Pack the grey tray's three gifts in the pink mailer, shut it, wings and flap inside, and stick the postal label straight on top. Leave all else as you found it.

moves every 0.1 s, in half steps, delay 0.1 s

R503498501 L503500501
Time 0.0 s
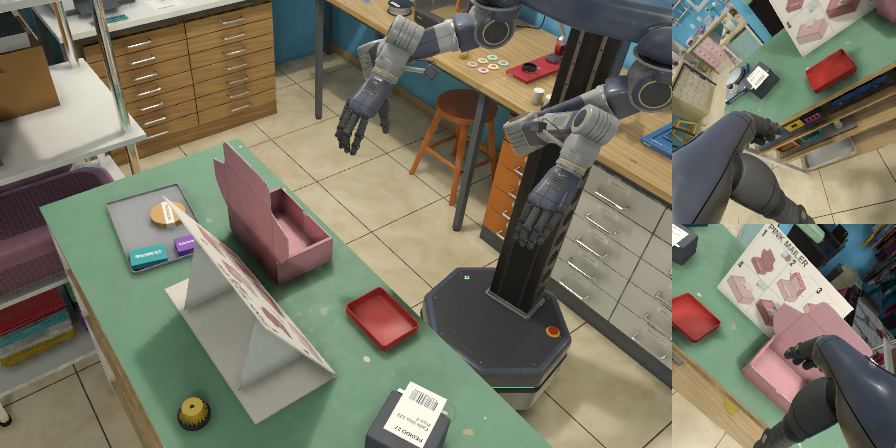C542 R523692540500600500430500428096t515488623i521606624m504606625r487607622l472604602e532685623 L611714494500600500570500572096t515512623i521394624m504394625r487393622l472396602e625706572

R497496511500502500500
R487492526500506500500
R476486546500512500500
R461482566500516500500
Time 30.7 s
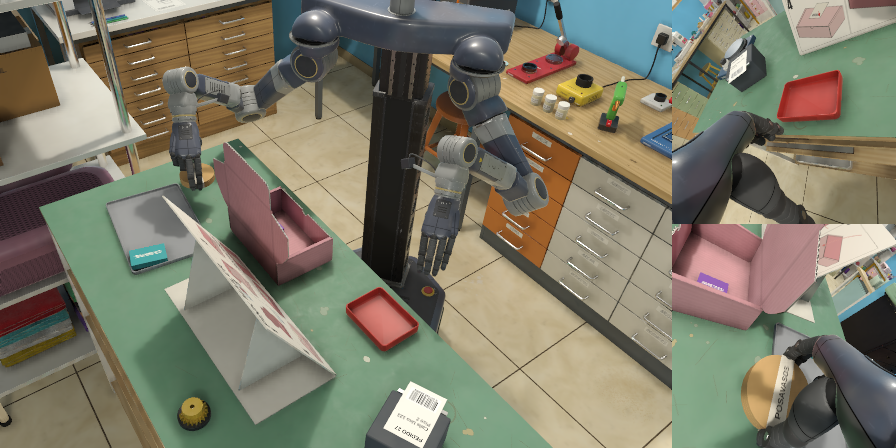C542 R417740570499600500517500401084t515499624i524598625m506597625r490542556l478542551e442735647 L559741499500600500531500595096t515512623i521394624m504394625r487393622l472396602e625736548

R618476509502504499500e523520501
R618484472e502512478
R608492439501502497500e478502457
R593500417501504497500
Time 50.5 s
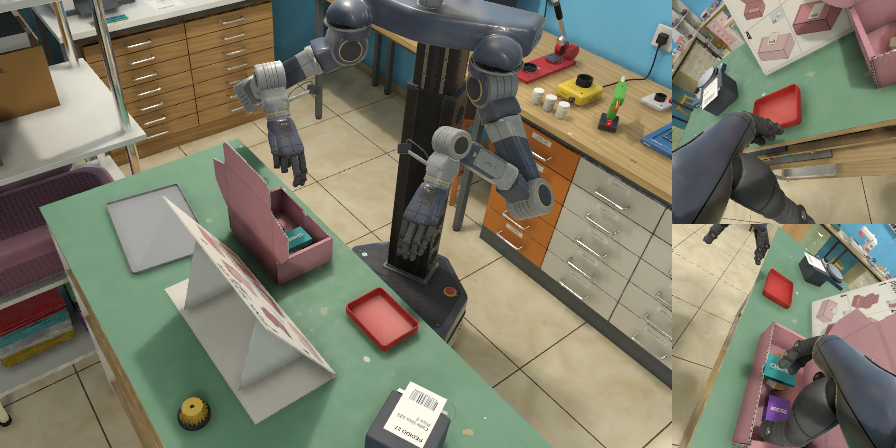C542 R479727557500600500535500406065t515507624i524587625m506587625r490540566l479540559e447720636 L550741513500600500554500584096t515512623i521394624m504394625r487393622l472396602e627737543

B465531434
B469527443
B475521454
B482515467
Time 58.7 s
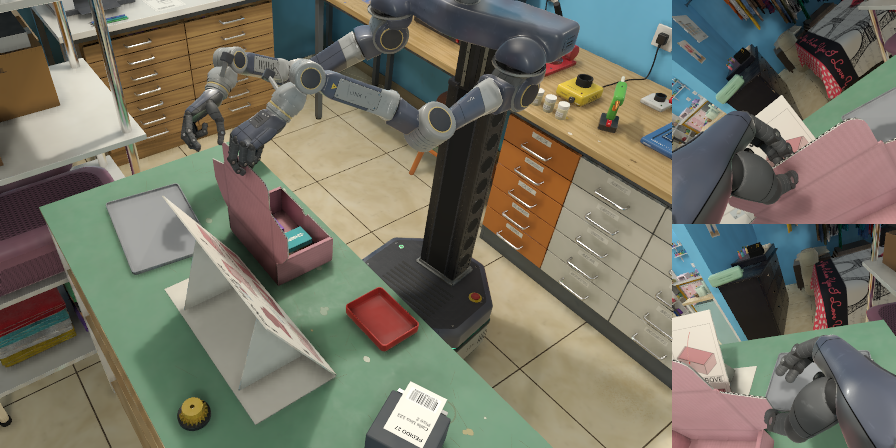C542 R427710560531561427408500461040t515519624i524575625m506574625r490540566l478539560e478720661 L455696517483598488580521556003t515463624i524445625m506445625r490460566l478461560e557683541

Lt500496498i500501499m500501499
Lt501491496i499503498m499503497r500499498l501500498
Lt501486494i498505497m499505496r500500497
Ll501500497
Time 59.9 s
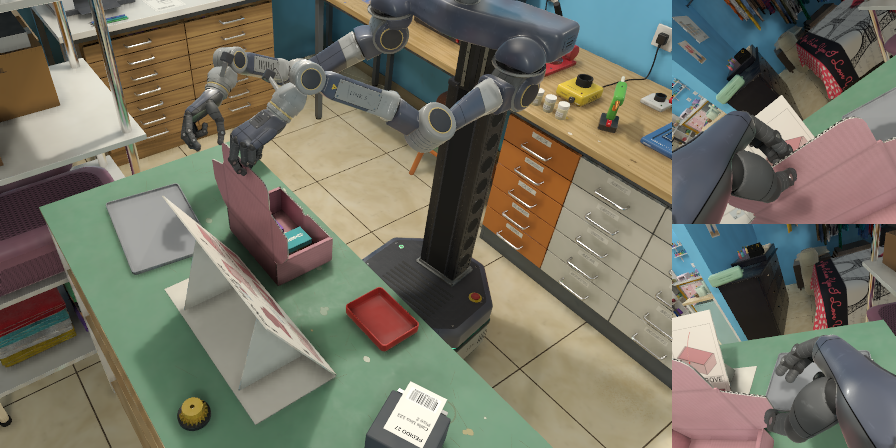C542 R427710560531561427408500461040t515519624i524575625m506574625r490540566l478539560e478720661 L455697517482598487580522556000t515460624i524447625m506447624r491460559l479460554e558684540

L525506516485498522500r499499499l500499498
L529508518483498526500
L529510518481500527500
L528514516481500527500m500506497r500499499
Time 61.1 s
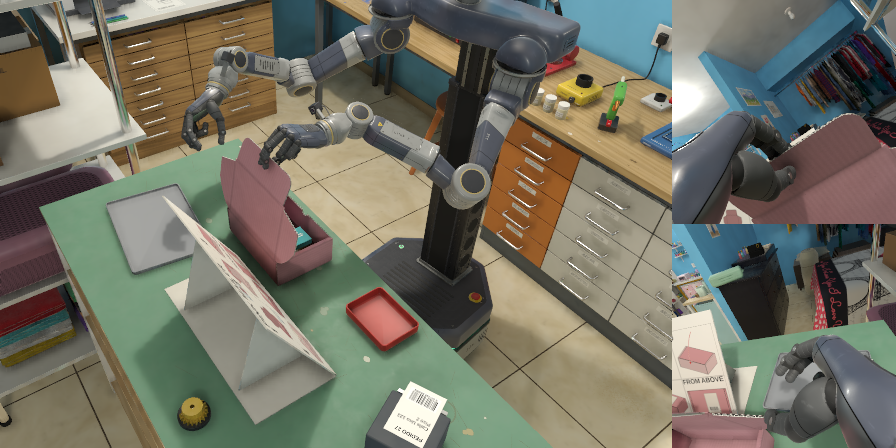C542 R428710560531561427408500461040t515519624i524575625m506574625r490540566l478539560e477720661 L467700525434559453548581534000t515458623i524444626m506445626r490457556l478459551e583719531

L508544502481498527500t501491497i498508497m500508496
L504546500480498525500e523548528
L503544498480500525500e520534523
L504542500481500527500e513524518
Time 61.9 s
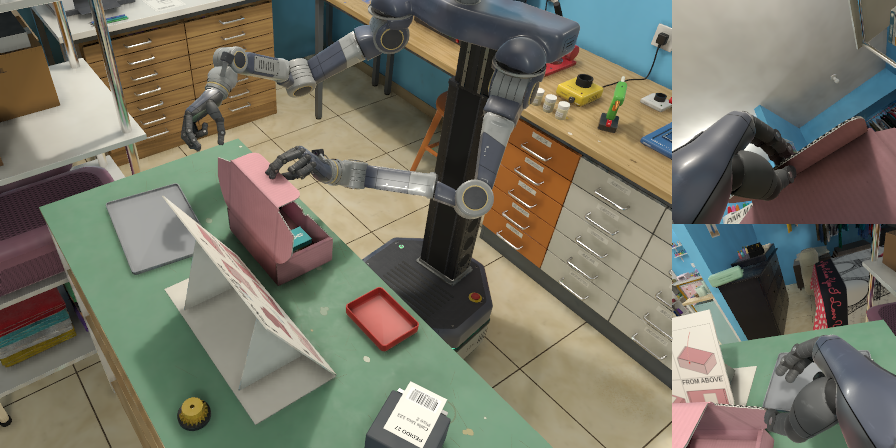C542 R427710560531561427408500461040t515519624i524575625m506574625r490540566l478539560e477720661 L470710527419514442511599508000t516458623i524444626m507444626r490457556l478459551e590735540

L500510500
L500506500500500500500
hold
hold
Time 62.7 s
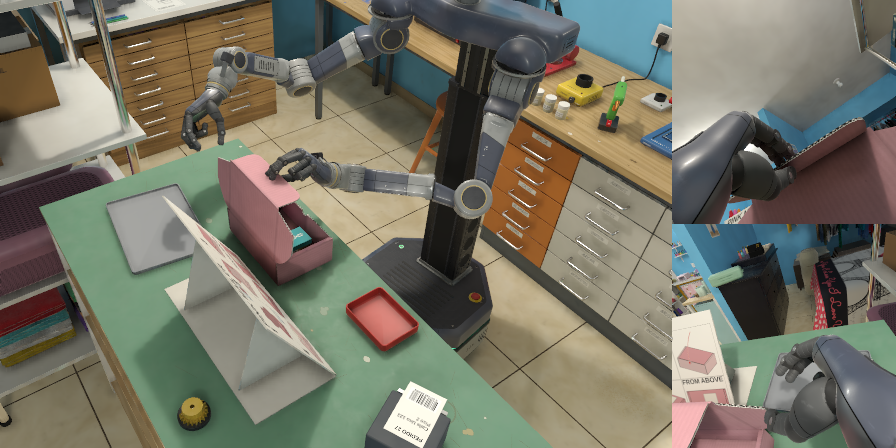C542 R427710560531561427408500461040t515519624i524575625m506574625r490540566l478539560e477720661 L469711527419514442511599508000t516459624i524443626m507443626r490457556l478459551e590735540

L499484498512500481500t500501500i500499499m500499499
L499484498512500481500i500501499m500501499
L499482498513500483500t500509500i500493499m500493499r500501502l500501501
L499480498512500484500t500506500i499496499m500496499r500500503l501502502
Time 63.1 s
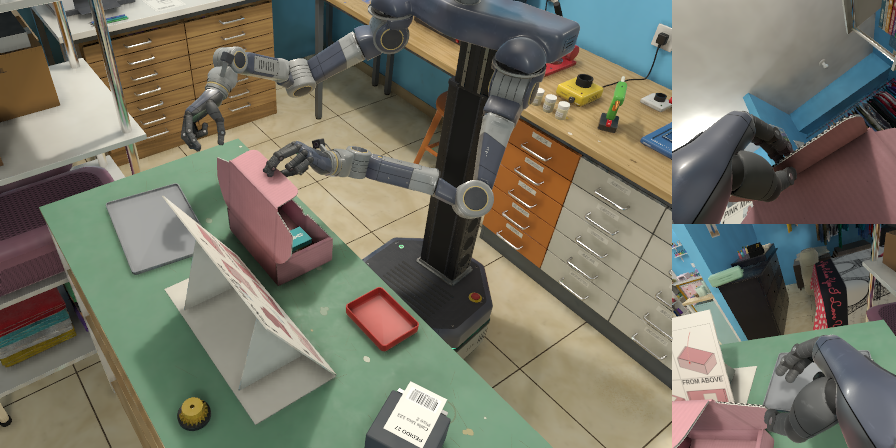C542 R427710560531561427408500461040t515519624i524575625m506574625r490540566l478539560e477720661 L469708527423530444524595517003t515459624i524441626m507441626r490457556l478459551e590735540

L502480499512500484500t500512500i500490499m499490499r500500504l501502505
L503480501512500484500t500507501i499495500m499495500r500501504
L506478503511500487500t500509501i500494500m499493500r500500504
L512476509507500489500t500507500m500497500r500500502l500500502
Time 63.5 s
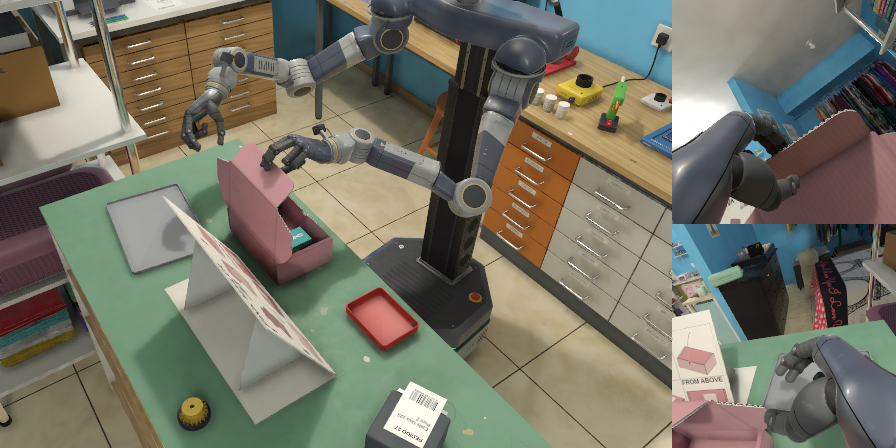C542 R427710560531561427408500461040t515519624i524575625m506574625r490540566l478539560e477720661 L468705526426542447534591525021t515469624i524433625m507433625r490457560l479461554e587731538

L529474518505502493500t500506500i500497500m500497500r500500502
L543468524503502498500t500504500i500498500l500500502e514494488
L549468509509502500500t500504500i500497500m500497500
L548470487517502497500r500501501l500500502
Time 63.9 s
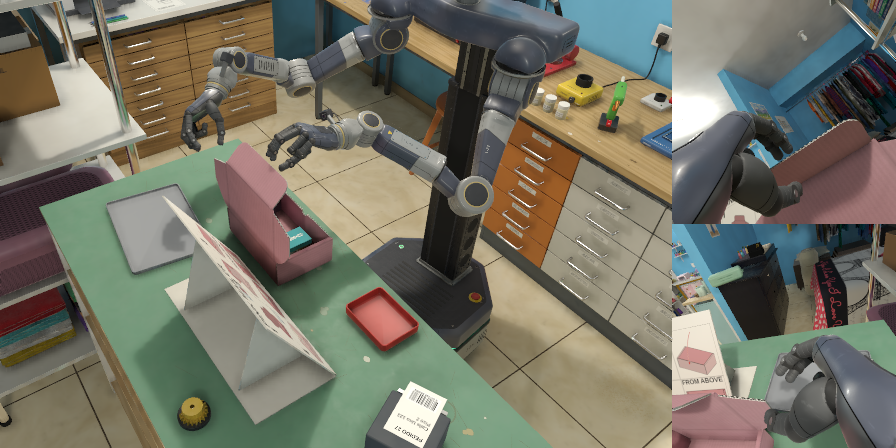C542 R427710560531561427408500461040t515519624i524575625m506574625r490540566l478539560e477720661 L472700529429550450541586529034t515477624i524428625m506428625r490458563l479461557e588729535

L542476448529506495500
L536480417541510495500r500501501e542466460
L531482404547512494500r500501501e545454454
L530484407549512493500r500501501e540448457
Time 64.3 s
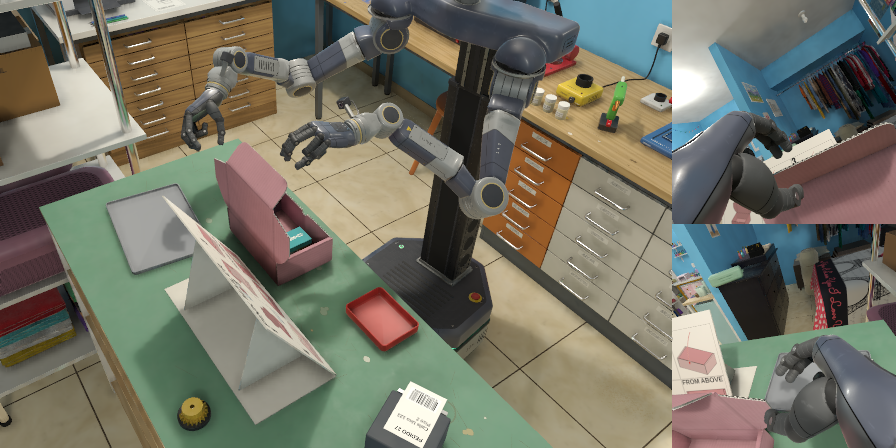C542 R427710560531561427408500461040t515519624i524575625m506574625r490540566l478539560e477720661 L482695521429561465545577544040t515480624i524426625m506425625r490459565l478461559e595725529

L525486419549512493500e532448463
L520490429550512495500r500500501e523452471
L515504434550512495500
L510518437549510493500
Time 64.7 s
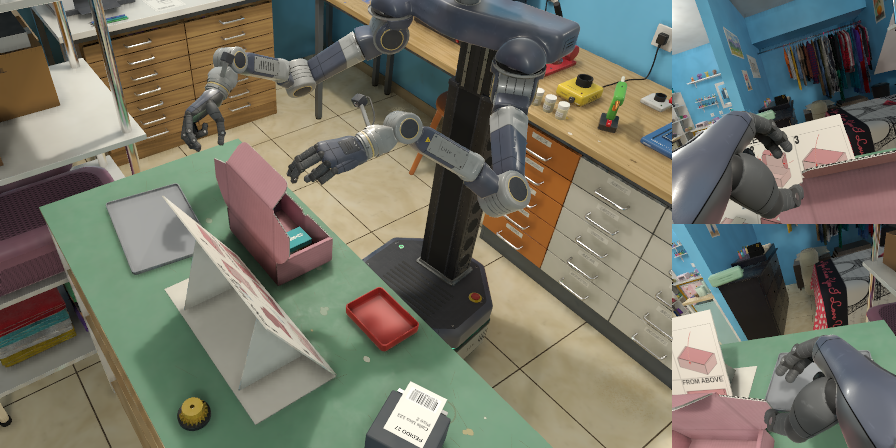C542 R427710560531562427408500461040t515519624i524575625m506574625r490540566l478539560e477720661 L487693503431572496554554564040t515481624i524426625m506425625r490460566l478461559e602714521

L505536435549510493500
L504550434550512495500
L501558433550512495500
L500558436545510495500
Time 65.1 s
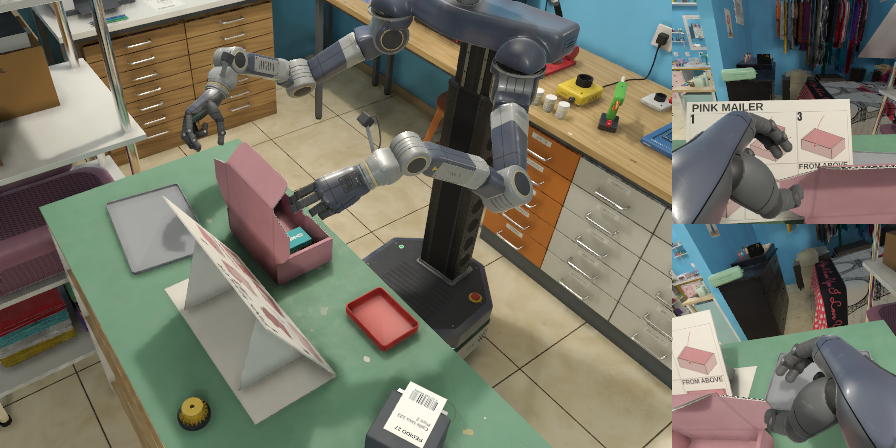C542 R427710560531562427408500461040t515519624i524575625m506574625r490540566l478539560e477720661 L488700489436571529562525574040t515481624i524426625m506425625r490460566l478461559e601710520

L501548449536508495500
L501534465525506495500
L502516483512502498500
hold
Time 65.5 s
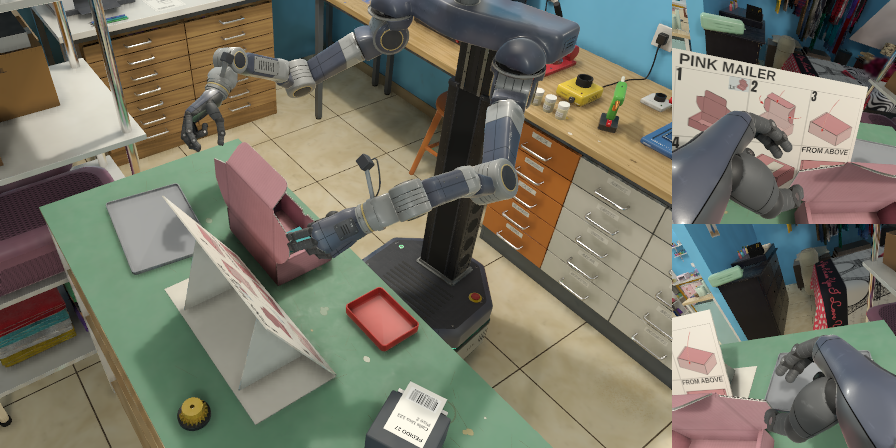C542 R427710560531562427408500461040t515519624i524575625m506574625r490540566l478539560e477720661 L488710479442562553568501574040t515481624i524426625m506425625r490460566l478461559e592704520

hold
hold
R511504499 L494506506i500499500
R518508495t500505500i500498500m500498500r500500499l501500499 L488512511500502500500t500496500i500501500m500502500r500500499
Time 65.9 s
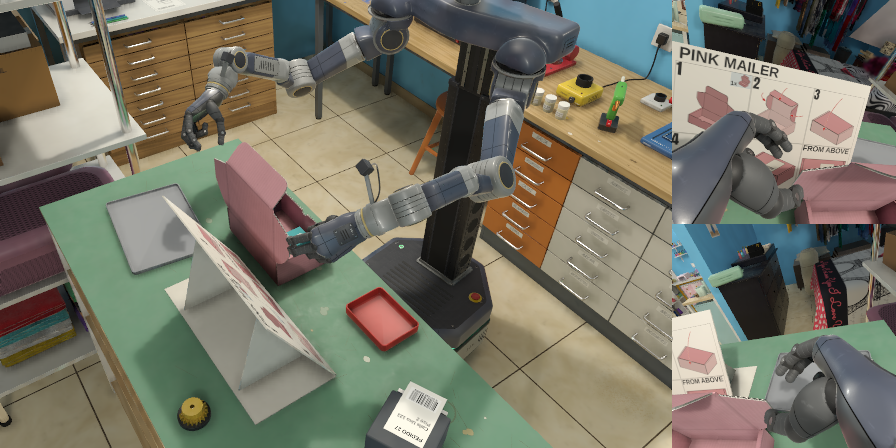C542 R427710560531562427408500461040t515519624i524575625m506574625r490540566l478539560e477720661 L488711478442561553568500574040t515481624i524426625m506425625r490460566l478461559e591704520

R517512490t500503500i500497500m500497500r500500501l501500500 L486512515t500497500i500502500m500503500r499500500
R514514488t500503500i500498500m500499500r500500499e502502496 L487510514i500501500m500501500
R512514484t500507499i500496499m500496499r500500498l500500499 L487514514t500493499i500503500m500503499r500500498l501500499
R511514482t500504500i500495500m500496500r500500501l499500500 L487516517t500497500i500504500m500504500r501500500l501500500
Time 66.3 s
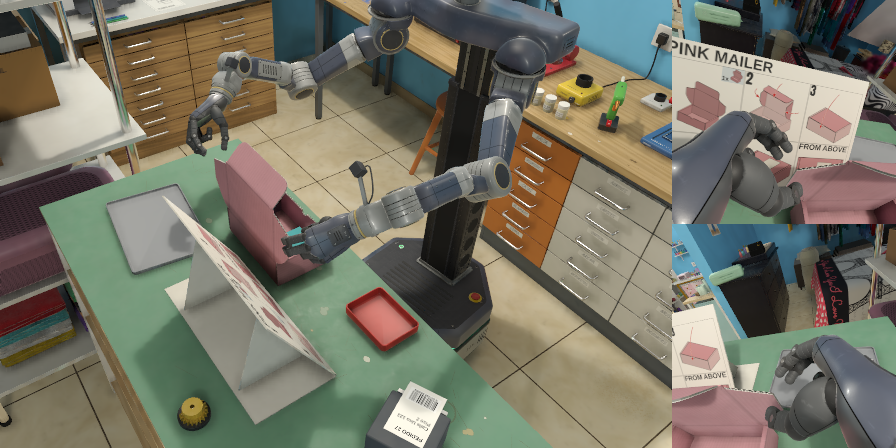C542 R430713557531562428408500461035t515522624i524572625m506572625r490540566l479539559e479722661 L485713480443561554568500573035t515478624i524427625m506428625r490460566l478461559e589705522

R511518480t500503500r500500501l500500501 L486518520t500497500r500500501
R511518480t500502501i500497501m500496501l500500501 L483518519t500498501i500504501m500503501r500500501l500500501
R511518480t500503500i500496500m500496500 L483516519i500504500m500504500
R510516481t500503500i500496500m500496500 L487514517t500497500i500505500m500505500
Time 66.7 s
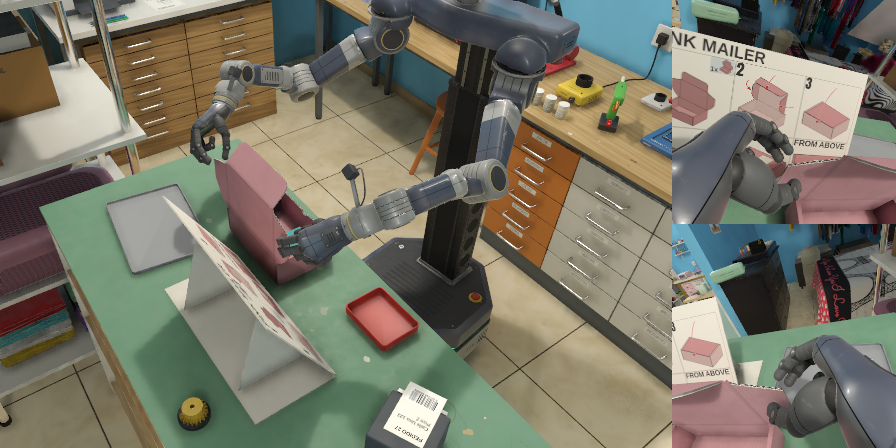C542 R432717553531562427408500461026t515527624i524567625m506568625r490540566l478539560e480723659 L481717484442561554568500573027t515474624i524431625m506431625r490460566l479461559e588707523

R507508489t500504499i500497499m500498499r500500499l501500499 L494508510i500502499m500501499
R505502497t500501500i500499500m500498500r500500499l501500500 Lt500493498i500504499m500503499r500500498l500500498
Rt500503500i500498500m500498500 L502498503t500498500i500501500m500501500r499500500l500500499
Rt500501501r500500501 Lt500495499i500502500m500503500r500500499l500500499
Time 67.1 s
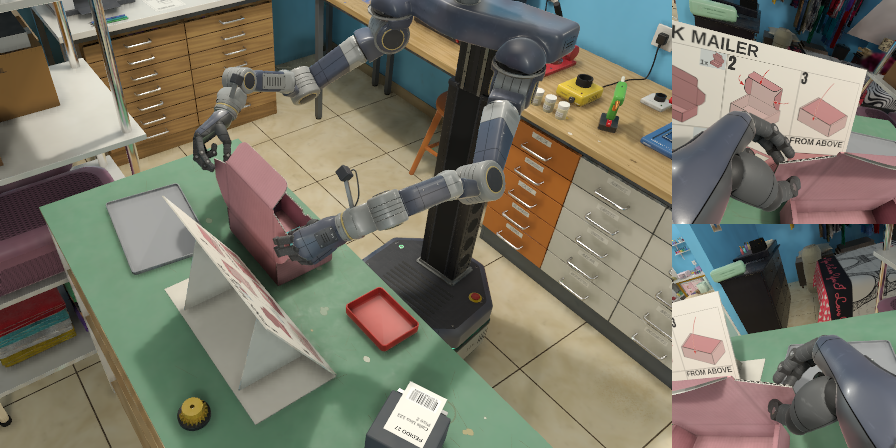C542 R434719550531562427408500461018t515530624i524563625m506564625r490540566l479539559e480724657 L479720486442561554568500573020t516471624i524435625m506435625r490460566l479461560e587709524

Rt500503500i500495500m500496500 Lt499499501i500503501m500503501r500500501l500500501
Rt499504500i500495500m500496500 Lt499498501m500504501
Rt499505500i500495500m500496500 Lt500498501i500504501m500504501
Rt500504500i500495500m500496500 Lt500496500i500506500m500505500
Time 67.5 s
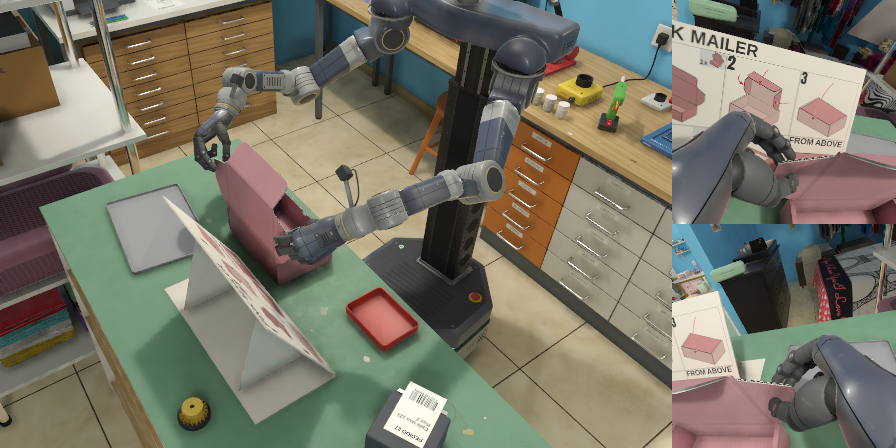C542 R434719550531562427408500461011t515533624i524559625m506560625r490540566l479539560e480724658 L479720486442561554568500573012t515466624i524439626m506439625r490460566l478461559e587709524

Rt500504500i500495500m500496500 Lt500495500i500507500m500506500
Rt500505500i500495500m500495500 Lt500495500i500507500m500506500
Ri500496500m500495500 Lt500495500i500506500m500506500
Rt500502499i499498499m500499499 Lt500496498i499503498m500502498
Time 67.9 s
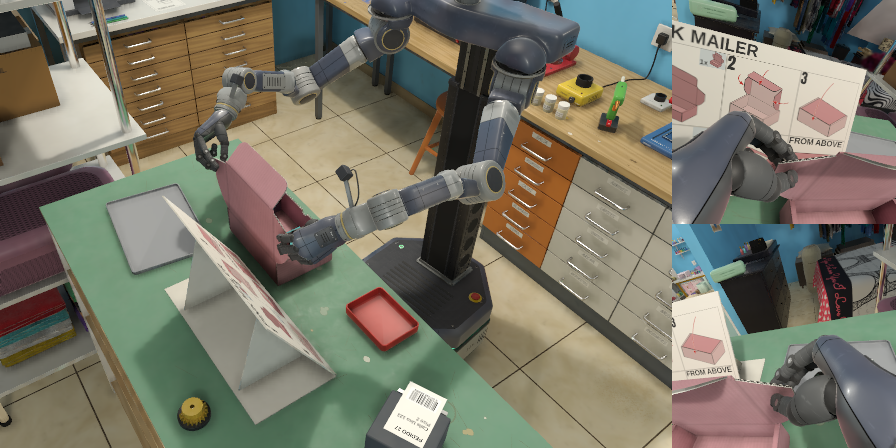C542 R434719550531562427408500461001t515538625i524553626m506556625r490540566l479539560e480724658 L479720486442561554568500573002t515462625i524446626m506445626r490460566l478461559e587709524

Rt501508497i499497498m500497498r500500498l500500499 Lt501491496i499504497m500504496r500500498l501500498
Rt502513495i498495498m499495497r500500497l500500497 L502500503t502486494i498505497m499506496r500500497
Rt502514495i498494498m499494497r500500497 Lt502486495r500500497l501499497
Ri498493497m499493497r500500497l501500497 Lm499507497r500500497
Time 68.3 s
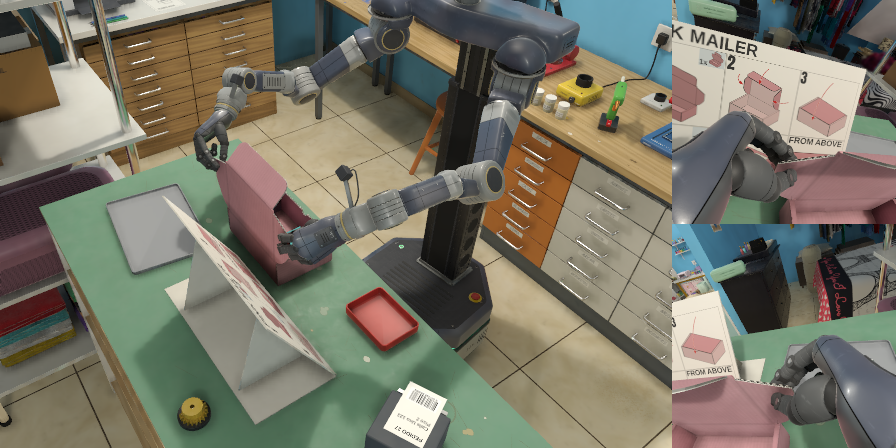C542 R434719550531562427408500461000t515540624i524553625m506555625r490540565l479539559e480724657 L479720486443561554568500573000t515461624i524448625m506446625r490460564l479461558e587709524

Rr500500497 Lr500500497l501500498
R503500501t502513495i499493497r500500497l501501498 Lr500500497l500500498
Rr500500497l500500498 Lr500500497l500500498
L501500502
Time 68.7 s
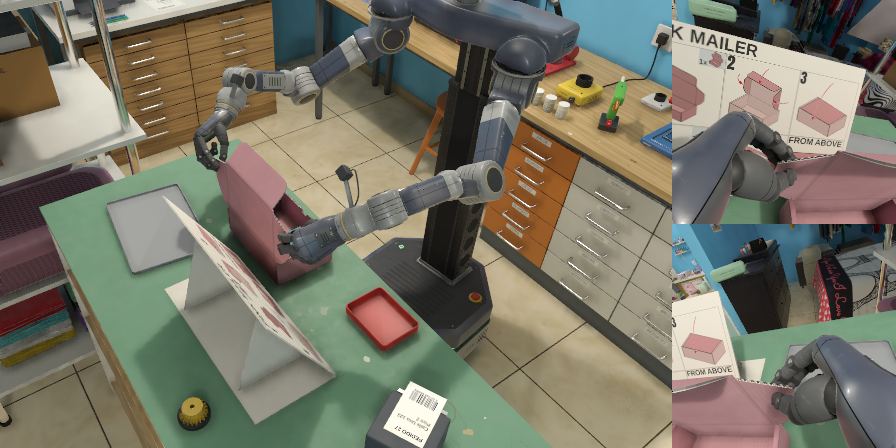C542 R434719550531562427408500461000t515540624i523552625m506554625r490540561l479539556e480724657 L479720486442561554568500573000t515460624i523448625m506446625r490460561l479460555e587709524

R502500499r500501497l500500498 Lr500499497l500499498
L502500503500498500500
R507500501500506500500 L506500506500492500500
R512500505500516500500r499501499l500501499 L508500509500486500500r500499499l500499498e526516497
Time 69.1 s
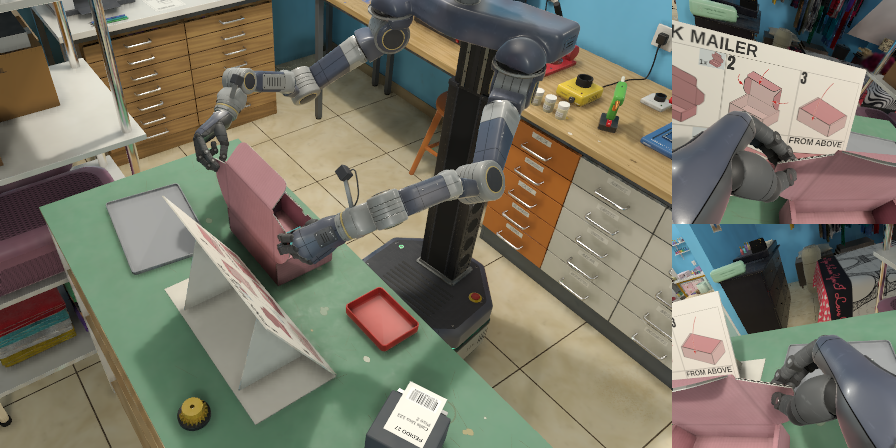C542 R434719550531561427408500461000t515540624i524552625m506554625r490541558l479540553e480724657 L479720486442561554568500573000t515460624i523448625m506446625r490459558l478459553e587709524

R517502506500524500500 L511500512500476500500
R523502508502530499500 L514500517500470500500
R526502506502532499500r500501499l500501499 L514502520500468500500m500508496r499499499
R527502503500534500500e515518489 L513502523500466500500
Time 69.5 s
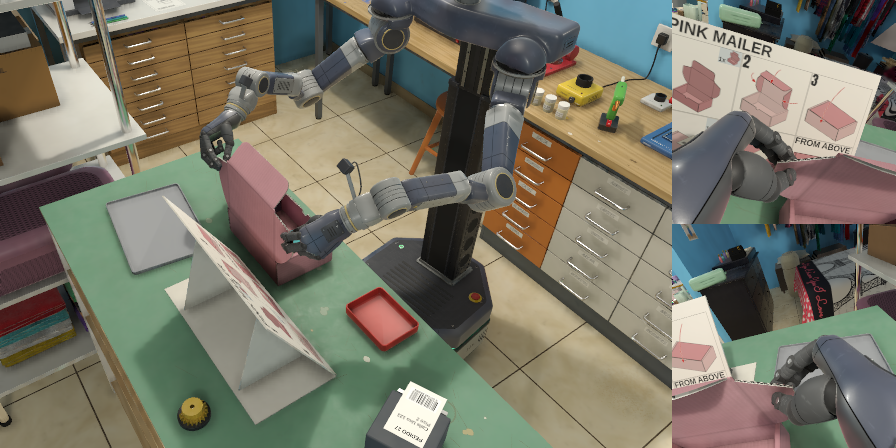C542 R436720551518562424403500477000t515540624i524552625m506555625r490541557l478541552e483728658 L481720488434562543555500584000t514460624i523448625m506445625r490458557l478459551e595714523

R528502500500534500500e513514483 L509500525500466500500
R530502499500534500500m500491496r500501499e516512475 L509500527502466499500
R532502496500534500500e515510466 L506500531502466499500
R535502494499534498500e512506461 L504500535500466500500
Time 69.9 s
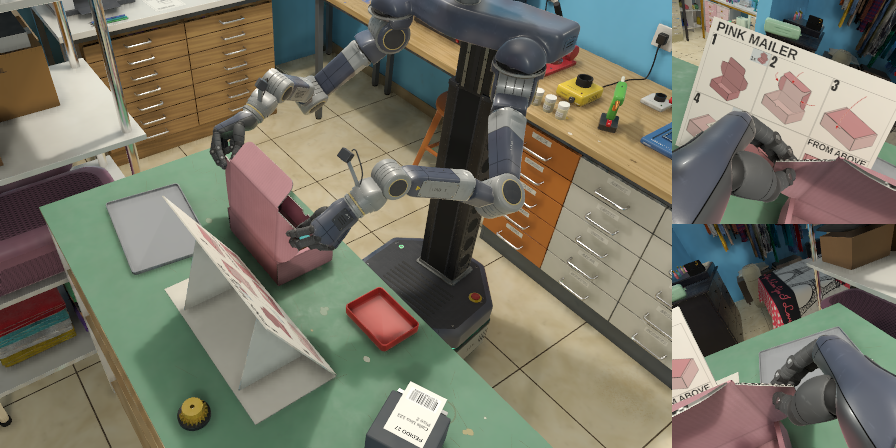C542 R439720552498562422400500503000t514541623i524552625m506556626r490542556l478542551e486732656 L483720490425562524531500595000t514459623i523448625m507444626r490458556l478458551e600719525

R536502491499534498500 L500500537500466500500t503489496i499505498m499510495r500499500
R537502488500534500500 L497502539500466500500
R538502485500534500500 L496502541500466500500e463508516
R539506484500534500500 L497504543501466502500e462504517
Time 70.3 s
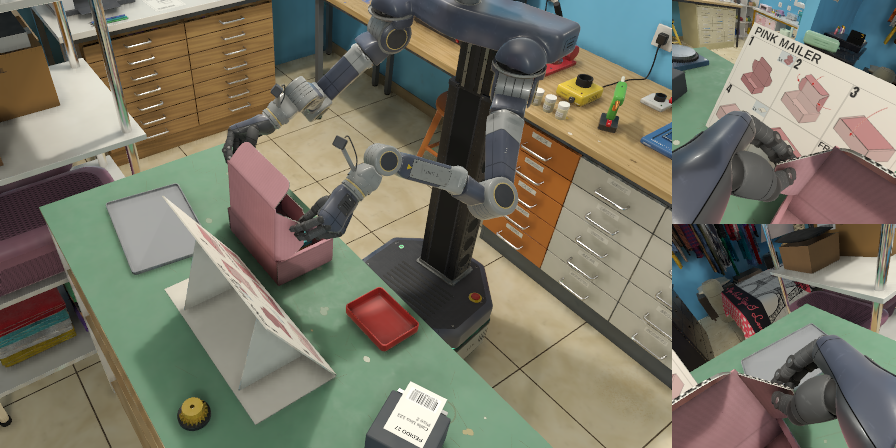C542 R445720552477562425404500529000t515541624i524553625m506554625r490543556l478542551e489733647 L484720496421562504505500600000t515459624i523447626m507446625r490457556l478458551e597724528

R547512485497530502500 L502512547500470504500
R552522491491526505500t500512496m500495497 L508520551499474510500t500489496i499508497m499506497
R552534503486514508500 L519532545497486515500
R547544514483502510500m500497498 L526544538497498520500i499507497
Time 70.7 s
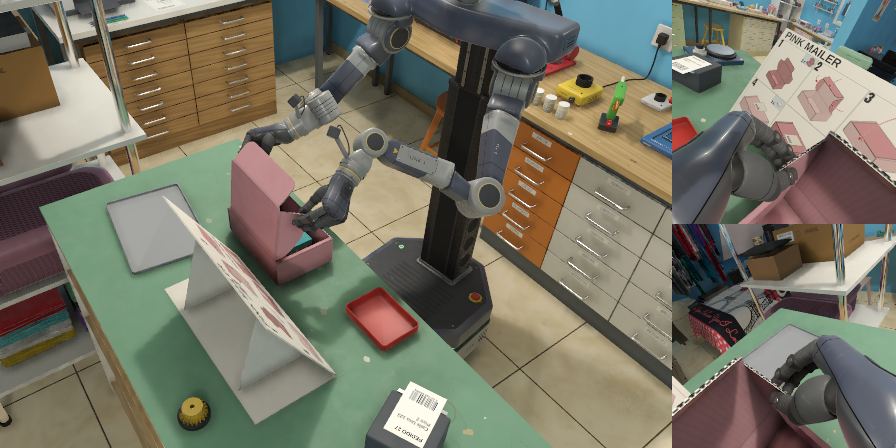C542 R451721550461559430413500549000t517540624i524555626m506552624r490543556l478542551e493733639 L485722503420559487484500599000t516460624i524445626m507447624r490457556l478458551e592728533

R540554518481496511500e537552553 L529552532496502521500e557560539
R535560517481496511500e539550556 L527558528496502521500e558558545
R528564514483496510500t498514495e544544553 L522562522497504520500e553554553
R524566509484496509500 L517564518496504518500e546548557
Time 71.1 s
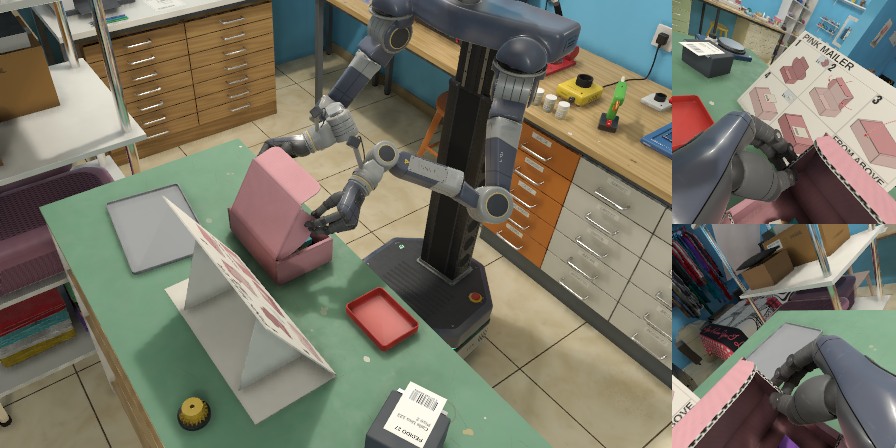C542 R460729554453545424415500553000t517539624i525555626m507553624r490543556l478542551e501744648 L491729509413545481479501598000t516461624i525445625m506447624r490457556l478458551e603741542

R519560505488498507500 L511558515497502515500
R515550503491498505500 L507548512499502510500
R509530500495496503500 L502530508498502505500
Lt501486495m499506497
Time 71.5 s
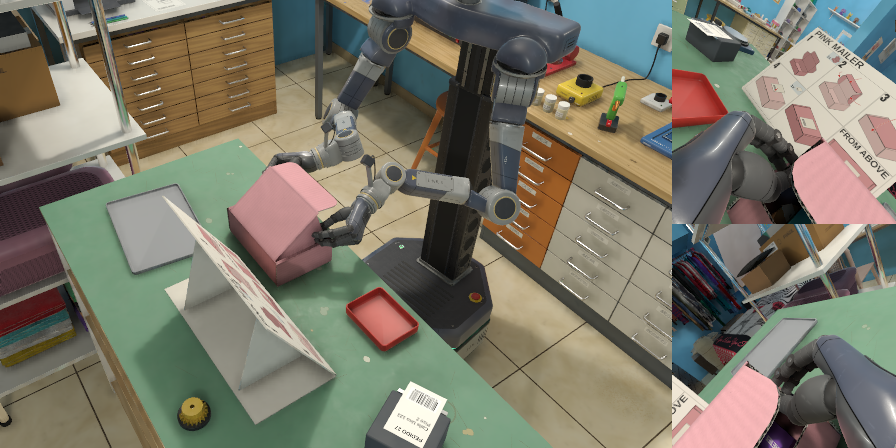C542 R464740557450532420415499553000t515539624i525555626m507554625r490543556l478542551e510751656 L495741512407532481480500598000t515461624i525446625m506446625r490457556l478458551e611749553

hold
hold
Rt501507498i498495498m499498499 Lt501493498i499503499m500503499
Rt500499500i500499500m500499500 Lt501500500i500501500m501500500
Rt500498500i500501500m500502500 Lt500502500i500499500m500498500
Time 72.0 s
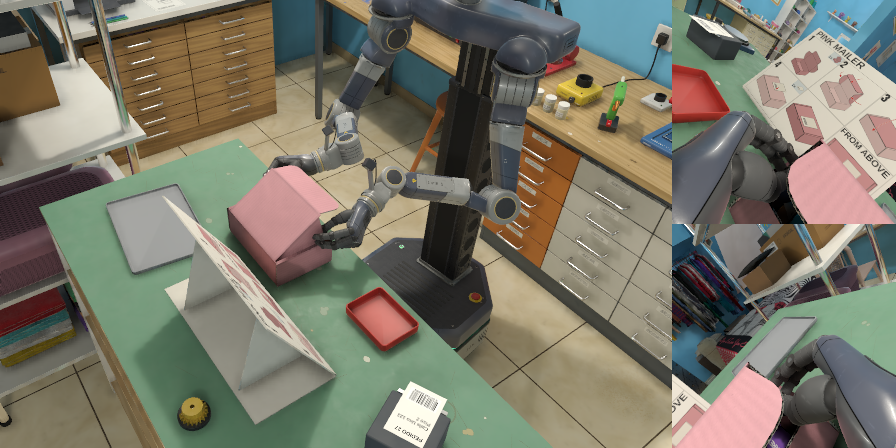C542 R464742557450530419415499552001t515539624i525555626m507554625r490543556l478542551e511751657 L496743512406529480479500598001t514461624i525445625m506446625r490457556l478458551e612750554

Rt500497500i500502500m501503500 Lt500503500i500497500m500497500
Rt500497500i500503500m500505500 L498504501501502497500t500503500i500496500m500496500
Rt500493500i500508499m500508500r500499502l500499501 Lt500507500i500492500m500491500r500501502l500501501
Rt500492500i500511499m500512501r500497503l500499503 Lt500508500i500490499m500488500r500500504l501502505
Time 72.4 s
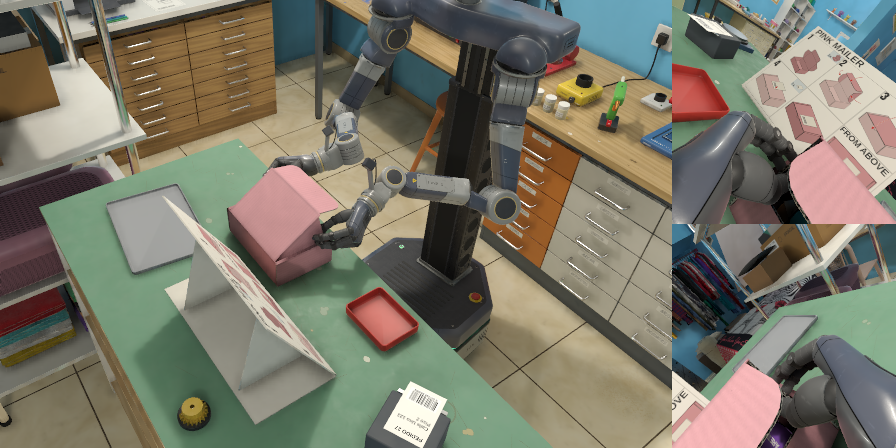C542 R464743557451530418414500552007t515535625i525559626m507557624r490543556l478542551e511751657 L495743513406530481480500598007t515465624i525441626m506444625r490457556l478458551e612750554

Ri499509498m499512501r500498506 Li498492499m500488501r500502506l500501504
Ri499503500m499510501r500499504l501498506 Li499497500m500490501r500501503l501502504
Ri499498500l501500503 Li499501501m500493501r500502504l501501504
R507494512t500498500i499498500m500499500r500500502l500501503 L513494502t500502500i500501500m500500501r500502503l501500504
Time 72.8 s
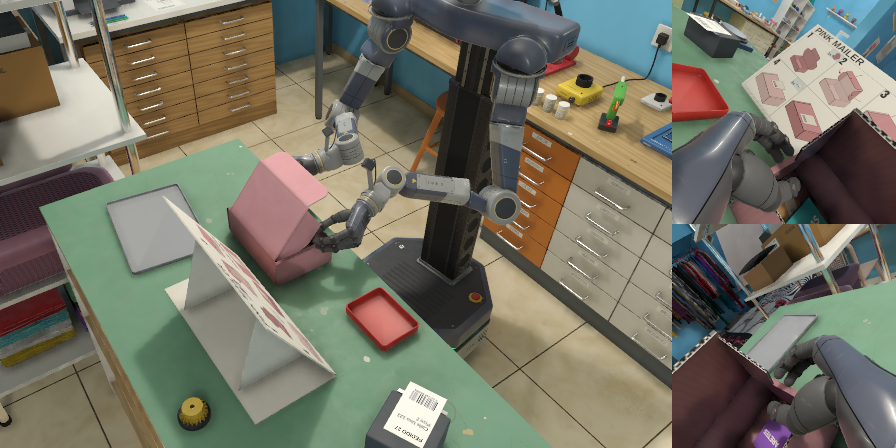C542 R464743556451531418414500551025t515528625i524569625m506568625r490540560l478540554e511751657 L495743513406530482481500598024t515472624i524432625m506432625r490459561l478460555e612750554

R518482531m500497500r500500502l500500502 L534484508m500503500r500501503
R527472547503496501500t500496500i500502500m500498500r500500502l501499503 L552470510499502498500t500503500i500498500m500502500r500500502
R529468555507488501500t500497500r500500502l501499502e546518548 L560456508498504497500l500500501e538506515
R518472547514476504500t500496500i500504500m500503500r500500502 L556440493496508489500t500504500i500496500m500498500e536488478
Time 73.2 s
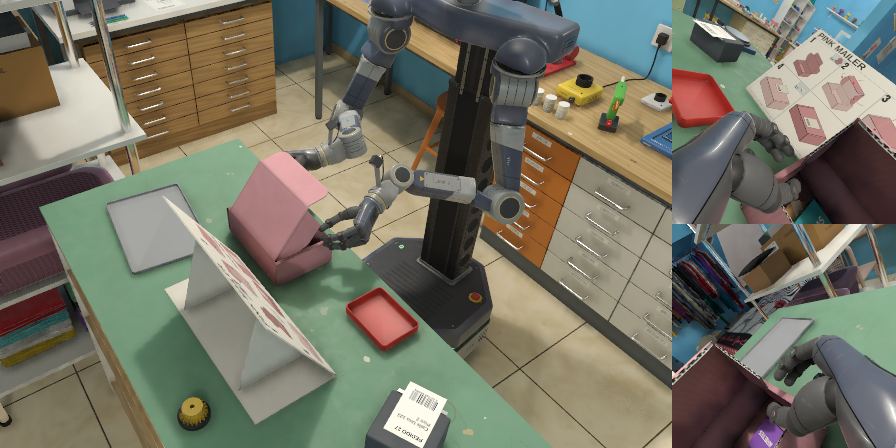C542 R467741560452531418414499551027t515526625i523567625m506569625r490540563l478540558e516754662 L500741513407531482481500598026t515474624i524433625m506431625r490460565l479461559e617752558

R501480527522466506500r500500502 L545420474492516477500e528456424
R489488509525458507500t500497500i500504500m500504500 L528406461487526468500t500504500i500496500m500496500e523420379
R483494498526454506500m500502500 L516398456486530464500e516388362
R479496496527454508500t500496500i500504500m500503500 L505400468485532462500t501504500i500496500m500496500e503370372
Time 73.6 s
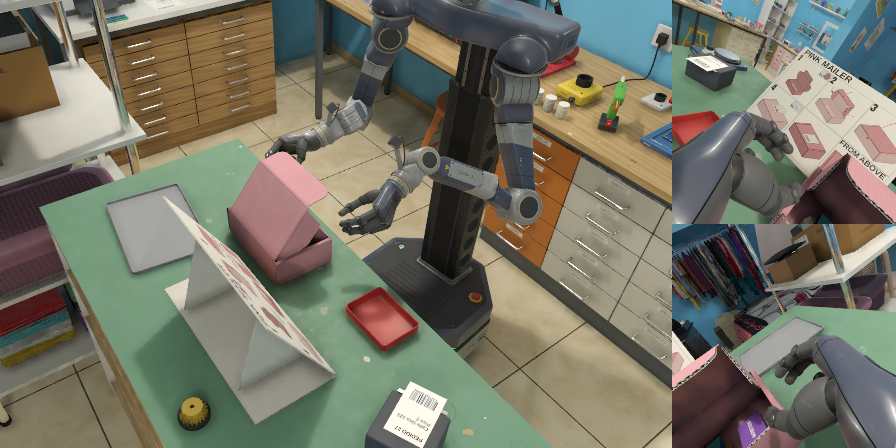C542 R469736568471543414404491528035t515522625i524572625m506572625r490540566l479539560e523756671 L511724509411544490493508599034t514478624i524429625m506428625r490460566l479461560e623743544

R476496495527456508500 L489406488484532461500e486366395
R470500492526456506500t500495500i500504500m500505500 L469418515484532461500t500505500i500495500m500496500e463372420
R461504488526458506500 L452432541484532461500e443380440
R454508485524460505500t501495500i500505500m500505500 L438450556485532462500t500505500i500496500m500496500e420390460
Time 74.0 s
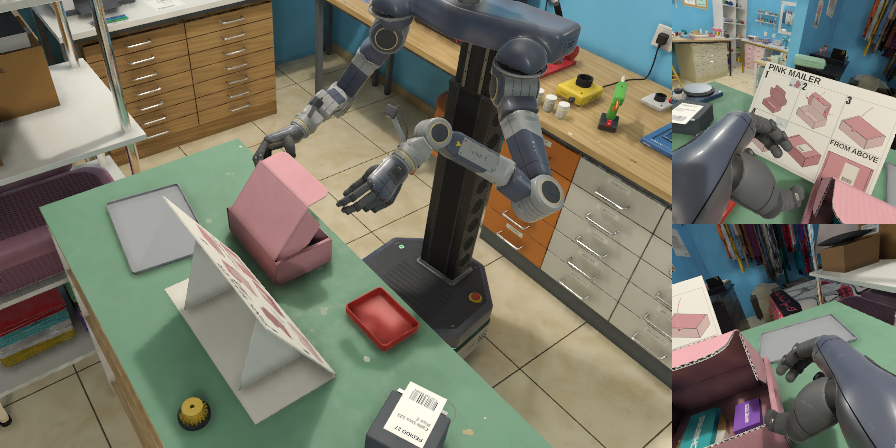C542 R465736566497559419402484492043t514518625i524576625m506576625r490540566l479539560e504746680 L510706506426568503520518596043t515482624i524424625m506424625r490460566l479461560e620715521

R449508479521464504500 L428464564485530462500t500503500m500497500e409404478
R445508472524462505500t500495500i500505500m500505500 L423476567485530462500t500504500i500496500m500496500e400414495
R445508467526460506500t500496500 L420484566484532461500t500502500e391420511
R443504464526458506500t500495500i500504500m500504500e433396455 L417490564485532462500t500503500i500497500m500497500e389430527
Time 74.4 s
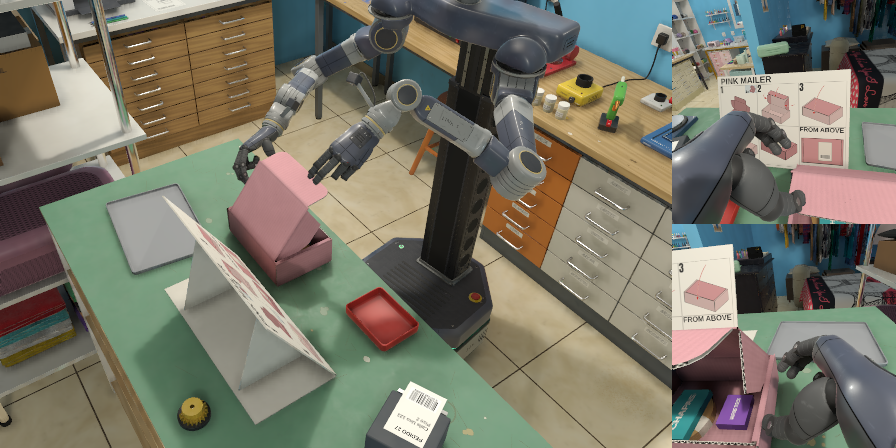C542 R456739563514571431408484465052t515513625i524581625m506581625r490540566l479539560e483725683 L497698517447585509544519588051t515487624i524420625m506420625r490460566l479461560e601693516

R443500461526456506500e453422430 L415496565484530463500e385436540
R448498461527456508500t500496500i500504500m500503500e470442411 L415500565484530463500t500503500i500497500m500497500e387444560
R452498460526456508500e482456395 L417502564484530463500e385452572
R464500465522460506500t500498500i500503500m500503500e494466396 L428502555487526468500t500502500m500498500e401462577
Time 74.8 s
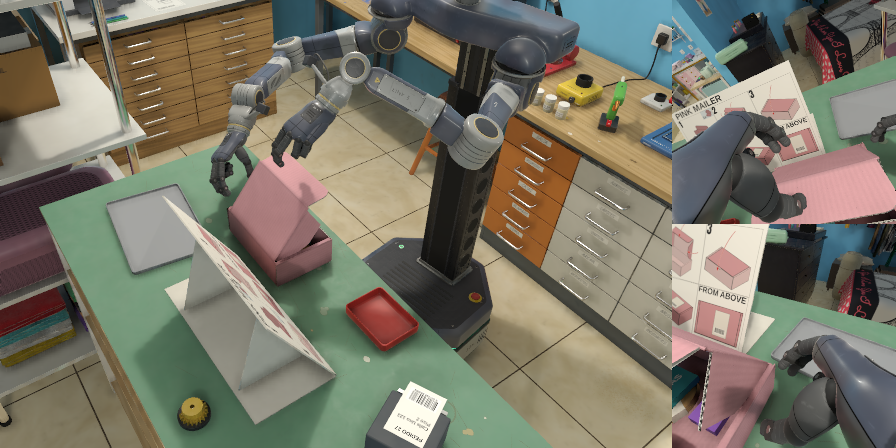C542 R442741555531585458427492432063t515508625i524586625m506586625r490540566l479539560e471706669 L477698533480598506571510570058t515490624i524416625m506416625r490460566l479461560e576679525

R475500473516470505500 L446502542490520478500
R488498484509482504500t500499500 L470500524493512488500
R499498494 L492500509497504495500
hold
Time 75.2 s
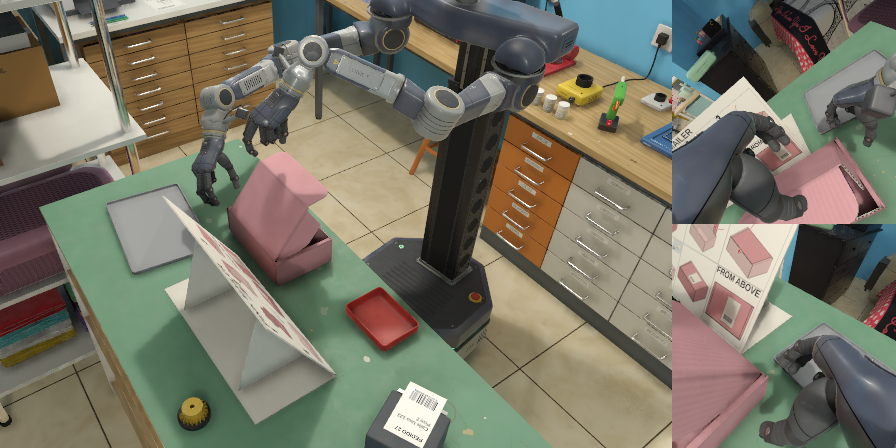C542 R436741550536590476445500416067t515506625i524588625m506588625r490540566l479539560e471700651 L465698543500600500582500558062t515492624i524415625m507414625r490460566l479461560e560672539

hold
hold
hold
hold
L503498498
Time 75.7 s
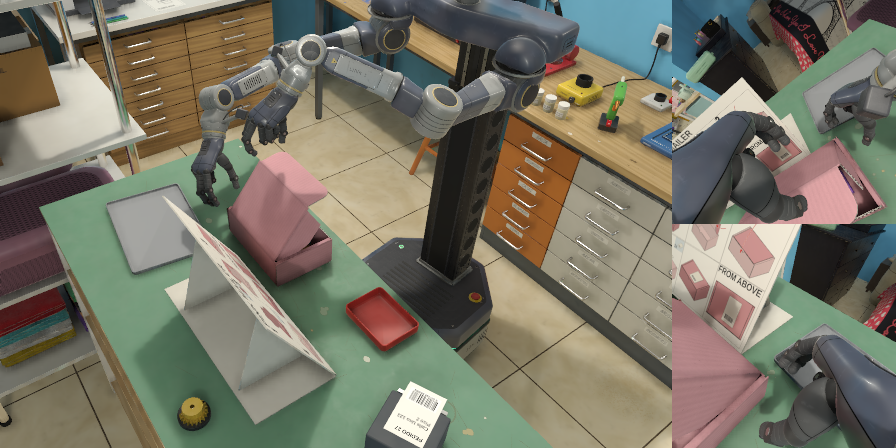C542 R435741549536590477445500416068t515505625i524588625m506588625r490540566l479539560e471700651 L465699543500600500582500558062t515492624i524415625m507414625r490460566l479461560e560672540

hold
hold
hold
R510514497
R516530491 L504502502
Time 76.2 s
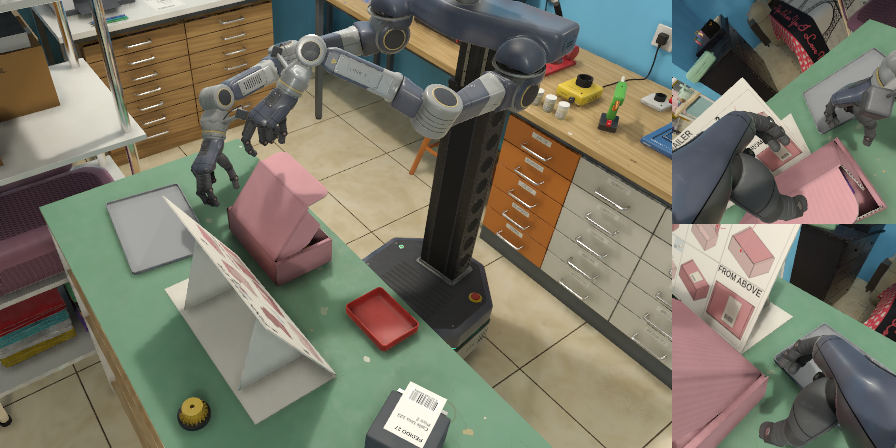C542 R435741550536590477445500416068t515505625i524588625m506588625r490540566l479539560e471700651 L465698542500600500582500558062t515492624i524415625m507414625r490460566l479461560e560672539

R520538486 L506518503
R521540488 L512534505
R520530491 L515546505
R519520494 L516550507
